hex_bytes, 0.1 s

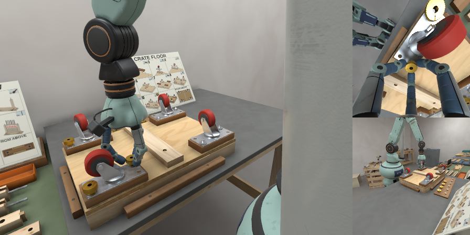R -117 255 386, 0 100 0, -68 0 73, 26, tips 0 -21 147, 18 10 147, -18 11 147. Base. Camera 352, -2 39 92, 100 5 0

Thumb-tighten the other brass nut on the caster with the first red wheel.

800800800800800800EEE8008207EE7DB7DE7DE83A7E07E1800800800
